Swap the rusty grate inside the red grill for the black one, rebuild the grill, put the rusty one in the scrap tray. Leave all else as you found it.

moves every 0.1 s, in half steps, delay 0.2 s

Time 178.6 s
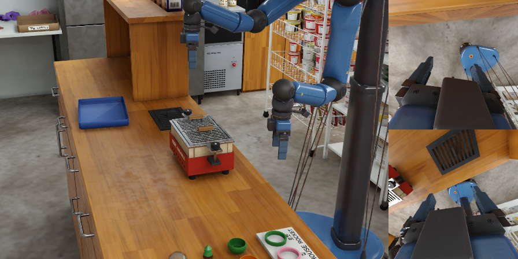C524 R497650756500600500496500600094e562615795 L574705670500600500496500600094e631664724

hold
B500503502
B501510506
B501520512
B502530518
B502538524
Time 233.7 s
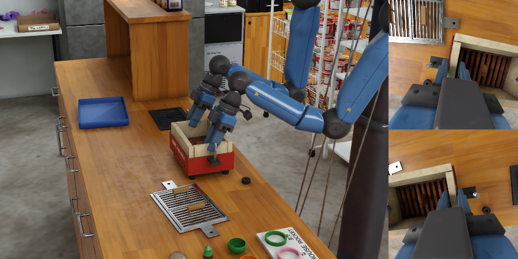C524 R496684683457589486470500595016e591664713 L511684634460591487470500595021e608658625

R501488498 L500492500
R501468498 L500478500
R500450500 L500464500
R500442500 L500456500
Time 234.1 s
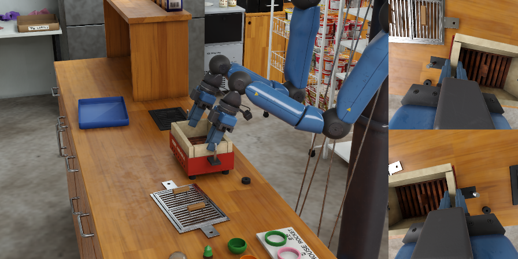C524 R496683683457589486470500595015e590664713 L511683634460591487470500595015e608657625

R500440500 L502454501
R500444500 L503454499
R503452507499500502500 L500456500
R509462517498500508500 L500458500
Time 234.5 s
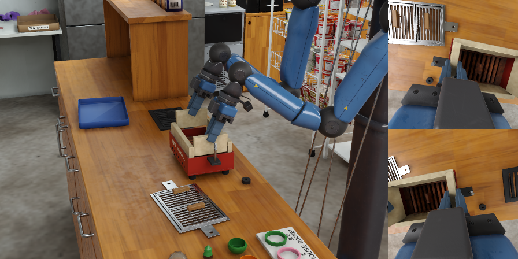C524 R496671683456589486470500595015e584664711 L511675634460591487470500595015e605656626

R513468533497500512500 L493462500500500504500
R514466550498500515500 L477464500501502510500
R505468561498500511500 L452464499502502520500
R486480566501500498500 L424462499504502533500
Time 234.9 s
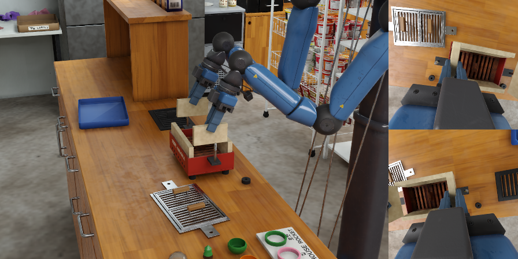C524 R497662686452587485470500595015e584664711 L510666634459590487470500595015e601654627

R465500563502500489500 L402466500503504541500
R453522556504500486500 L392480498502504543500
R453542544504500489500 L399506498503502534500
R459560529 L418534498501502517500
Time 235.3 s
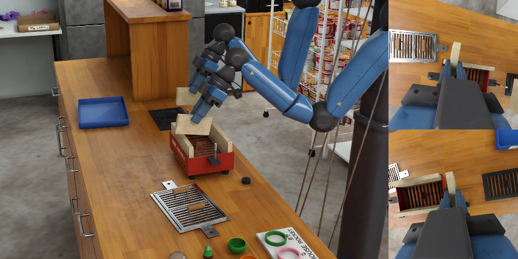C524 R495658700452586485470500595015e580663713 L495658634440579490473491596015e598652626

R465574519501502498500 L443562499499500497500
R466584515 L468586499498498480500
R464586514 L479602499498498468500
R464586514 L480606498497498461500
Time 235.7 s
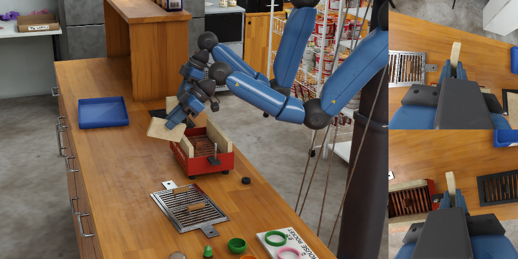C524 R485671708457589486470500595015e577663715 L476665634430571491475487596015e592649626

R465578512 L482598499498496464500
R473566510 L487584499497496470500
R485548505 L494562499499498478500
R497530501 L500538500
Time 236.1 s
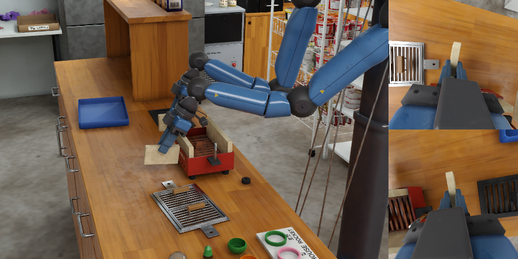C524 R477690711457589486470500595015e578663715 L472688634451586488471496595015e579639628

R503514499 L504520500
hold
hold
hold
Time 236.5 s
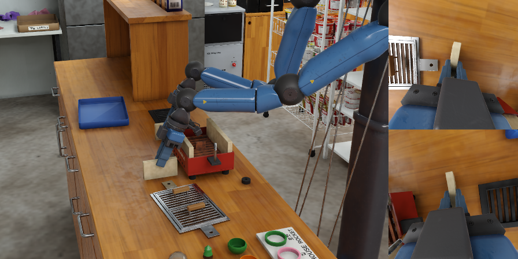C524 R475698712457589487470500595015e578663715 L470698634460591487469500595015e572631629

hold
R500500500
hold
hold
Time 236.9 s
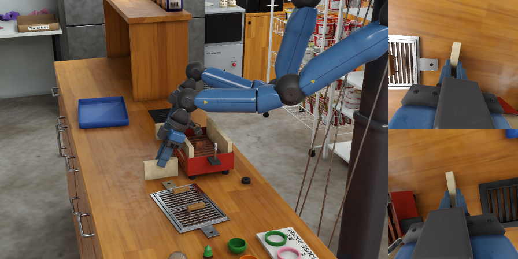C524 R475698711457589487470500595015e578663715 L471698634459591487470500595015e572631629

R502500501
hold
hold
R502500501500500500517 L500500500500500500517
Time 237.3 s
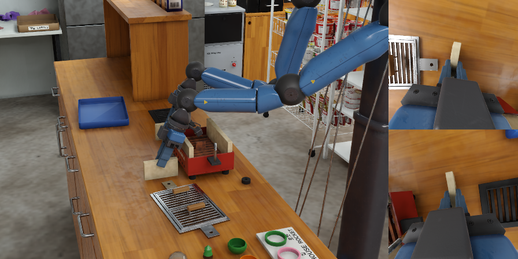C524 R475698712457589486470500595015e578663715 L471698633459590487470500595015e572631629

hold
hold
hold
hold
hold
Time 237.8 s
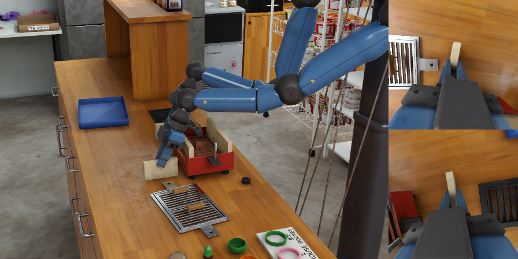C524 R475698712457589486470500595031e578663715 L471698634459591487470500595031e572631629

R500494500 L500486500
R500484500 L502460501
R500472500 L505444503499506497500
R501464498 L515448509499518495500
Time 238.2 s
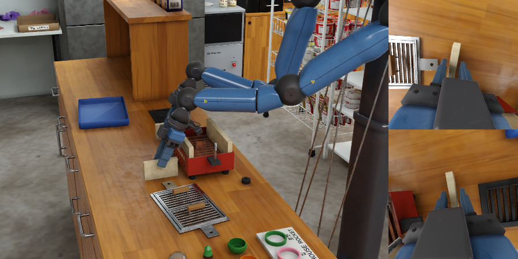C524 R475697712457589486470500595032e578663715 L470696634459590487470500595032e572631628

R502464492500492500500 L526452515498532492500
R504466477503480499500 L537444524498548487500
R508462458504464500500 L548434533499562486500
R514452434504446500500 L560438540498570487500
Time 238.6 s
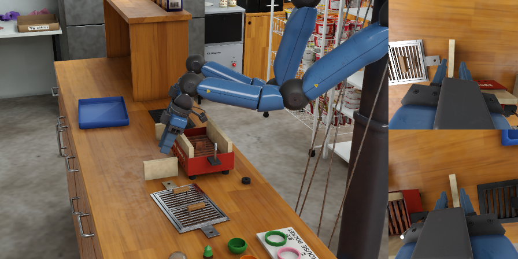C524 R475690710457589485466500594032e577662715 L475684636462592493487502599032e575635628

R518446415503432502500 L570450546501572491500
R521448406501424503500 L579466551504572493500
R524456400500420500500 L584482555505572496500
R526468397497420498500 L586496556505572499500
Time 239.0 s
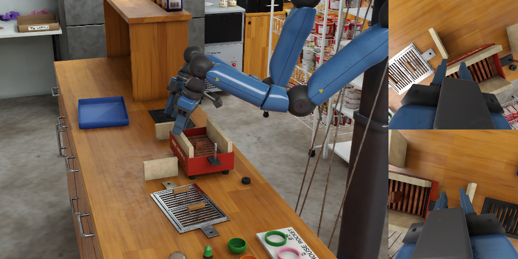C524 R478679695466589471430496571032e572661714 L488672645470595511538501592032e580640627

R527480395493420496500 L587506557508568502500
R530490395490422494500 L586512556510566506500
R530494399484428495500 L577514550510562506500
R526496409481434496500 L563514542509550505500
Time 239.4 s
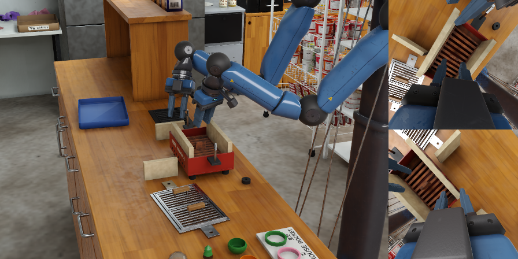C524 R484673672490589454402499518032e562658710 L507671657480594529579499561032e589647627

R520500428483448497500 L545514529507534504500
R513506454487470499500 L523514516505518503500
R506508478491486499500 L508510507
R502504492496494500500 L502506504500502500500
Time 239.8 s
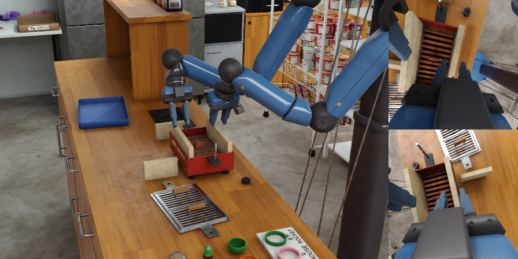C524 R489673654515582445403501474032e553653704 L519674665487591539595500532032e598653626

hold
R502500501500500500500
hold
hold
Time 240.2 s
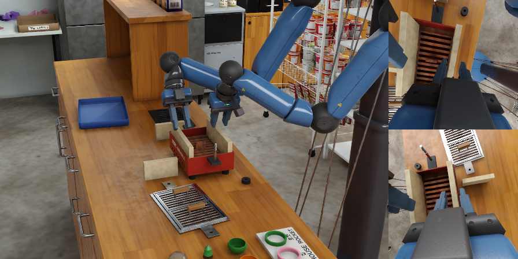C524 R489674652518581444405500470032e552653704 L520675665487591540595500530032e599653626

hold
R500516500 L500516500
R500534500 L500534500
R502540501 L501540498
R502534501 L501534498
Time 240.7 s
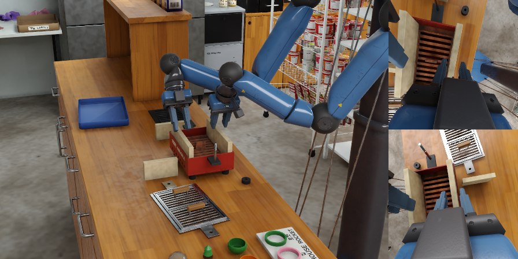C524 R489678652518581444405500470032e553653704 L520679665487591540595500530032e600654626

R500520500 L502520501
L502506501
R500500500 L500500500
hold
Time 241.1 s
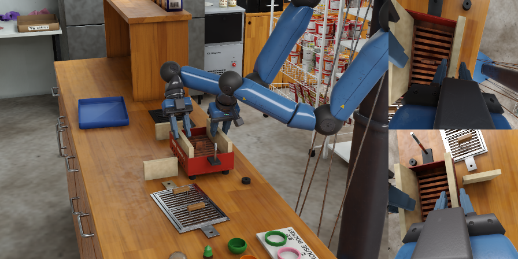C524 R490683652518581444405500470032e555654704 L520684665487591540595500530032e602655626

R500500500500500500468 L500498500502500501468
hold
hold
hold
hold
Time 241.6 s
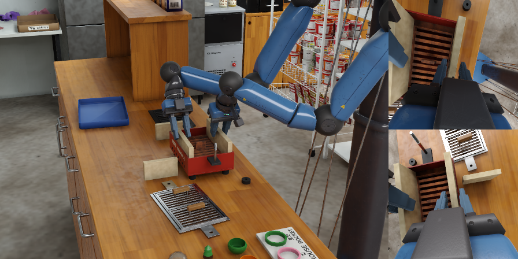C524 R490683652518581444405500470024e555654704 L520684665487590541595500530032e602655626

hold
hold
hold
R500496500 L500496500
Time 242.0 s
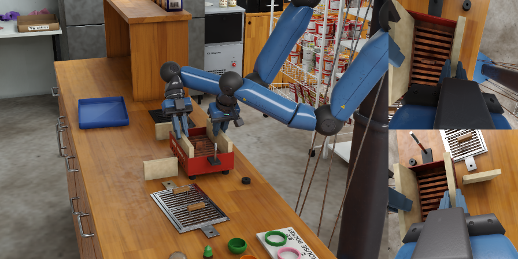C524 R489683652518581444405500470016e555654704 L520684665487590541595500530015e602655626

R500482500 L500484500
R500464500 L500468500
R502454501 L502456501
R500452500499500502500 L504450500
R490456506494504510500 L514452504
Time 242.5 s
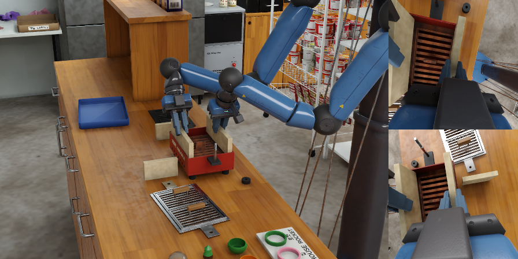C524 R489678652518581444405500470016e554654704 L520679665487590541595500530015e601654626

R476464513490506517500 L524464507
R456480532495502509500 L538484514
R437496547503498495500 L548504517
R428520555507496488500 L545530515
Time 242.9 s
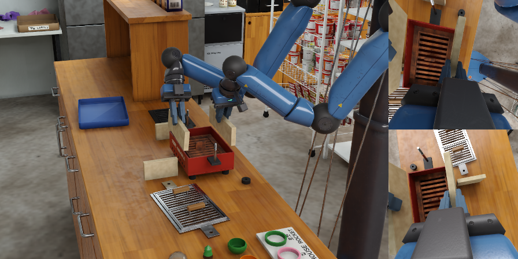C524 R485670655510579440404491473016e553653705 L523671666487590541595500530015e600654627

R429546553506496490500 L533554510
R441572544 L528574507
R452586534503500499500 L528586507
R465582528 L524578507
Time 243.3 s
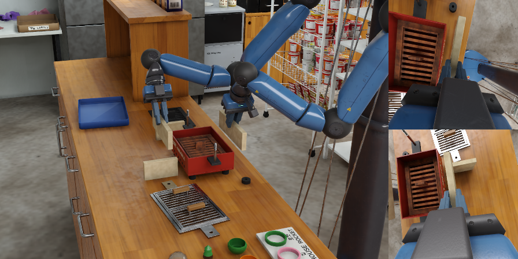C524 R470677666518580443405500469016e539645708 L532679669487590541595500531015e609658626

R473568521 L519562504
R486550512 L511542502
R497530505 L504524500498500499500
R500512500 L501508498
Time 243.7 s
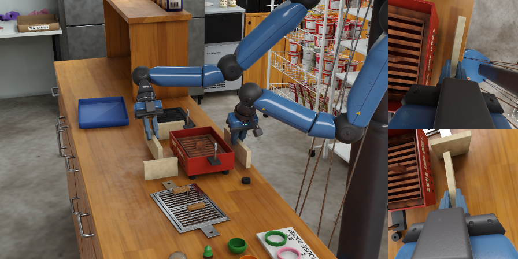C524 R463694671518581444405500469016e532639710 L536696670487590541595500530015e618661624

hold
hold
R502498501
R502500501500500500514 L502502501499500502515
hold
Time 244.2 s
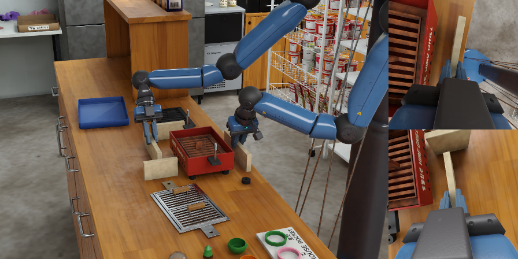C524 R463697672518581444405500470016e531638710 L536698670487591541595500530015e619661624

hold
hold
hold
L500500500
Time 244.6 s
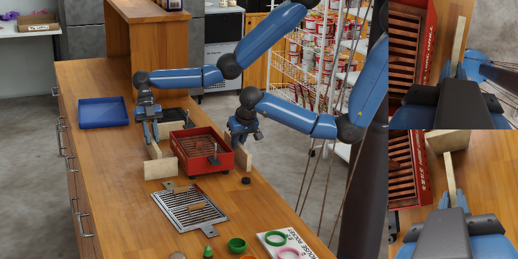C524 R463697672518581444405500470027e531638710 L536698670487591540595501530015e619661624

R503494499 L500498500
R501470498 L500488500
R500448500500502500500 L502478501
R502448513505512499500 L502468501
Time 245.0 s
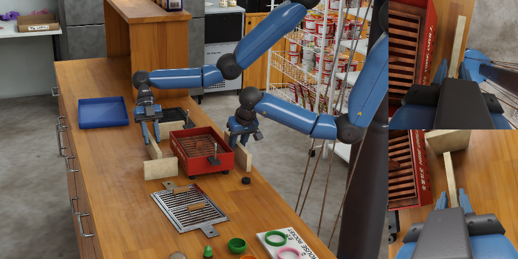C524 R463696672518581444405500470030e532638710 L536698670487591540595500530030e619661624

R504462528510522494500 L501460498499496497500
R506480548513530494500 L497456498496482495500
R507494567515534495500 L495458497493466491500
R511502588516540493500 L487460495492454490500
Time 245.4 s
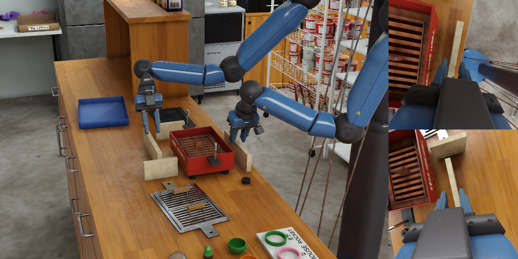C524 R463686674514583446402502478030e535641711 L537691670487591540595500531030e618661625

R513502599517546494500 L477462491490446489500
R515502604516550496500 L468470488491440492500
R515502604514550497500 L458478484492438493500
R515504604513550498500 L448488481493438496500
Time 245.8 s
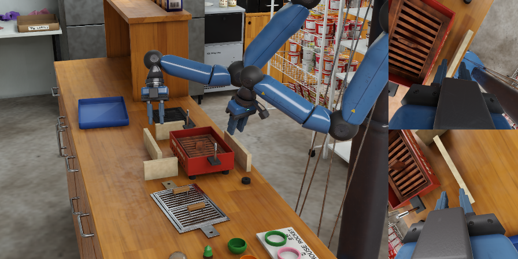C524 R465686693502589454401507509030e543647716 L533683669482594529580497560030e613659627

R512506605512550500500 L442494480494440499500
R512508605509552501500 L438498479496440502500
R512510605508552502500 L438498479497438505500
R513516603505552503500 L440500480497440505500
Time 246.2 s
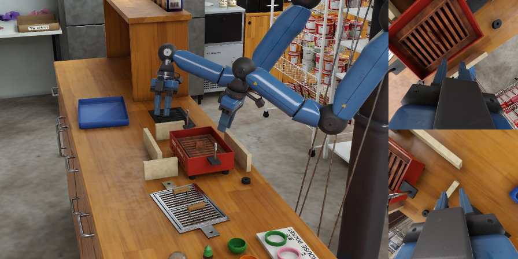C524 R469687716488593465412506547030e552653722 L523680665475596514544499590030e606656631

R513522603503552507500 L444500481499446506500
R512524600502552508500 L454500484499454509500
R512522598499550509500 L466504487499460509500
R510520585498542508500 L479512492500464507500
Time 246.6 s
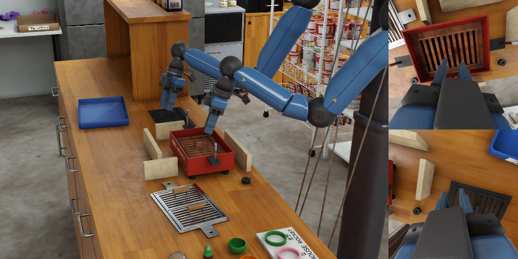C524 R472691741471593477441501581030e562657728 L508680660468595498496501600030e597650635

R509516568499534506500 L489518496500470507500
R506514541500522504500 L495518497500482504500
R504512516 L499516497501492503500
R502508504500502500500 L501510498
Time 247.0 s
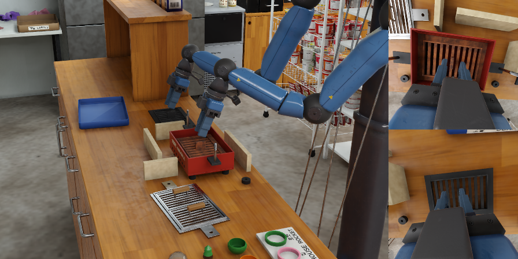C524 R474695757461591486466500594030e566658730 L504682659465593490473500596030e596649636

R500504500
hold
hold
hold
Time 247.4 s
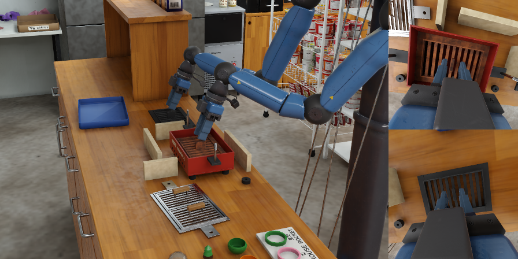C524 R474697760460591487470500595030e567658730 L503685659464593489470500595030e596650636

L500500500
R500498500
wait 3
R500516500 L500516500
R498532499 L501534498
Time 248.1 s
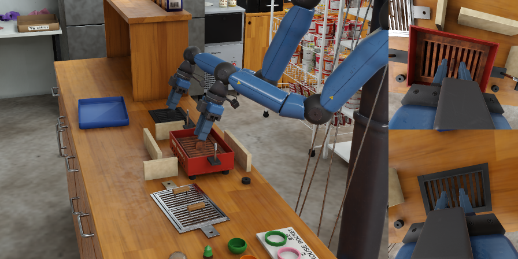C524 R474697760460591487470500595030e567658730 L503685659464593489470500595030e596650636

R501540498 L501540498
R500534500 L498532499
R500520500 L500518500
R500506500
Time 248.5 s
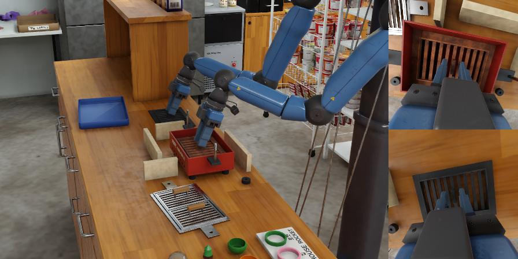C524 R474703760460591487470500595030e567659730 L503691658464593489470500595030e597651635

L500500500
hold
R503500499500500500470 L500498500500500500470
hold
R500498500
